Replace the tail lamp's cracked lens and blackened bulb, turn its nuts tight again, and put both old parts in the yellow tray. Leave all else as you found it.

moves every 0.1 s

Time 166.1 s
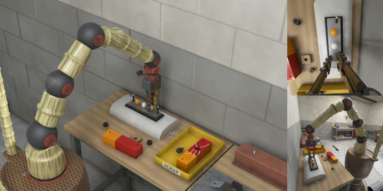C535 R516840706500600501564500577022e453710646

R499505499
hold
hold
hold
R498504498
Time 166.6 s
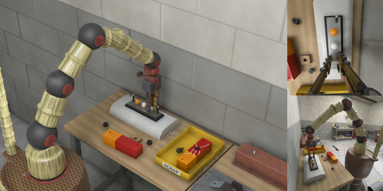C535 R516841706500600500564500577022e454711647

R498509498
R498513498
R499516498
R499517499
R498516499
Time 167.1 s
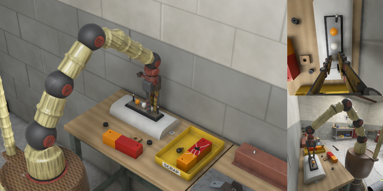C535 R516842706500600501564499577022e455712647

R498511499
R498507499
R498503499
R498499499
R498498499
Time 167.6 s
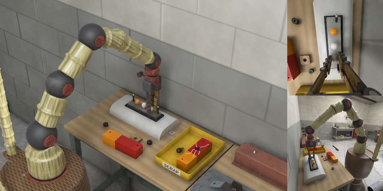C535 R516842706499600501564500577022e454711647

hold
hold
R498497499
R498496499
hold
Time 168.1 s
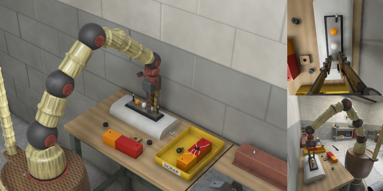C535 R516842706500600501564500577022e454711646

hold
R498496499499500500513
hold
hold
hold
hold
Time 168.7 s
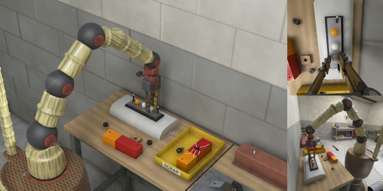C535 R515841706500600500564500577033e453711646

hold
R501497499
R500492499
R499483498
R498474496
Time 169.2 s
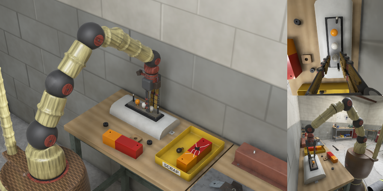C535 R516838706500600500564500577035e453710646

R494469490499500498540
R488469482497499496540
R479476471495498493540
R472486460493498491540
R467497453492498489540
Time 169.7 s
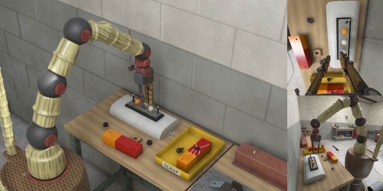C535 R508826695509599494562499578037e440699636

R465504450491498489540
R465509450490498489500
R465512450490498489500
R466514451490498489500
R467515453491498490500
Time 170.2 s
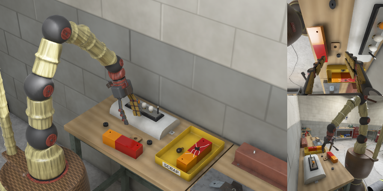C535 R490831670530593480559499581077e424693625

R472515460492498492500
R480514470494499494500
R488512482496499496500
R494510491
R498505497
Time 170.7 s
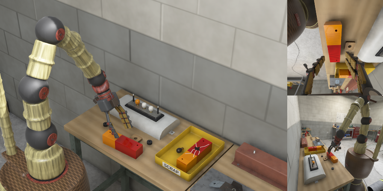C535 R481838657540588473557500582076e420694624

hold
R500499498
hold
hold
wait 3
R500503498
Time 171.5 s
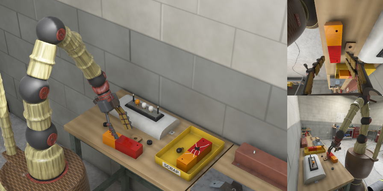C535 R481839657539588473557500582076e420694624

R500508498
R500516498
R500521499500500500500
R500524498
R500523498
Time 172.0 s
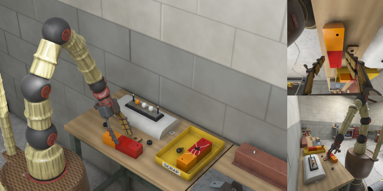C535 R481847657539588472557500582076e424698631

R500519497
R500512498
R500505499
hold
hold
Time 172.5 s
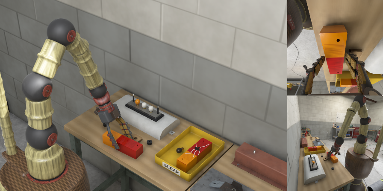C535 R481854656539588472557500582076e427701635

R500498499500500500476
hold
hold
hold
hold
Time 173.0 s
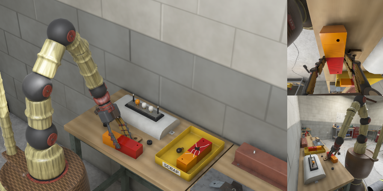C535 R481854656539588472557500582063e427701635

hold
hold
hold
R499499498500500500495
hold
hold
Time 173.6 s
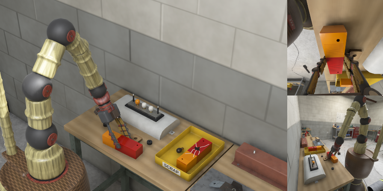C535 R481854656539588472557500582055e427701635

hold
hold
hold
hold
R501494499
R501488499
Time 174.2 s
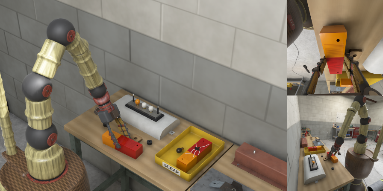C535 R481854656539588472557500582055e427701635

R501475500
R501464503
R505452511500501500500
R509448519500502500500
R515449530500502500500
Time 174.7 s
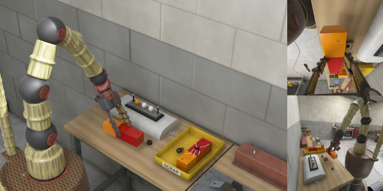C535 R482838659539588472558500582055e420694624

R519455539500502500500
R522464546500502500500
R524474551500502499500
R525485554500502499500
R526493557500502499500
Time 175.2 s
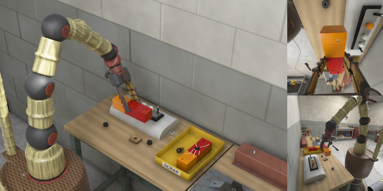C535 R492820682538588470561500579055e424695634

R527498557500502500500
R527499556501502499500
R523501547
R516502535
R509502520501500499500
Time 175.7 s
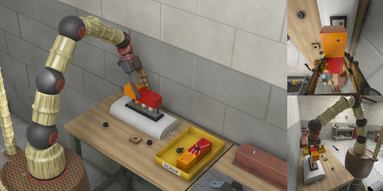C535 R505820711537587468564501577055e434707653

R505502509
R502501501501500500500
hold
hold
hold
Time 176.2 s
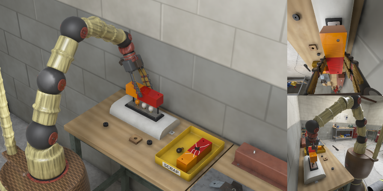C535 R507821714537588469564500577055e435708655

hold
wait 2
R500502499
R499506499
R499513499
R500518499
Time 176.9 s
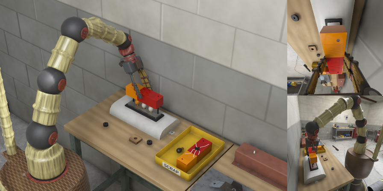C535 R507824714537588469564500577055e436709657

R500523498
R500524499
R499521499
R499516498
R500511498
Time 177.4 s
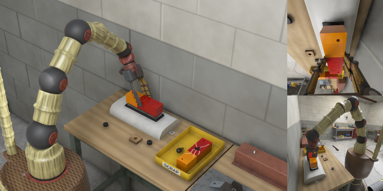C535 R506836714537587469564500577055e438714661

R500507498
R500504499
R500502499
hold
hold
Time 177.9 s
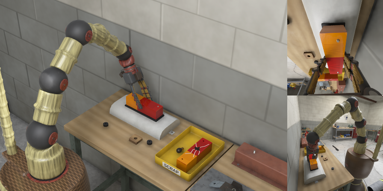C535 R507839714537588469564500577055e439715662

hold
R500499499
R500501499500500500519
hold
hold
hold
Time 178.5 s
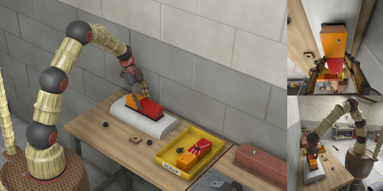C535 R507840714537588469564500577065e439716662

R499499498
hold
hold
hold
R500492499
R500486499
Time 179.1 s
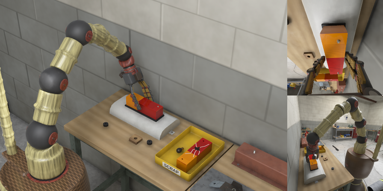C535 R506839714537587469564500577074e439715662

R498476498500497501500
R494471496499493504470
R486471494496484509500
R477477491494474513500
R468487488492463518500
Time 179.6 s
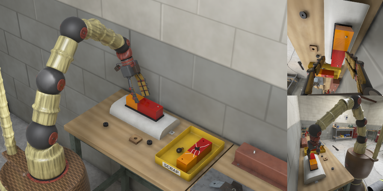C535 R501827712534590473545510589073e434708654

R461494486491456521500
R460502485492451521500
R460508486494450521500
R462514486495449520500
R463519487496448518500
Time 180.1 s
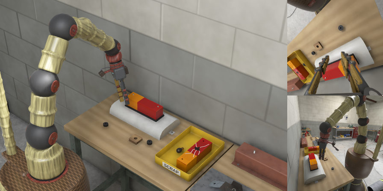C535 R481829706520597484458524588044e427700643

R464523487498447516500
R465524487500447515500
R466524487502448514500
R468524488503451513500
R473523490503459510500
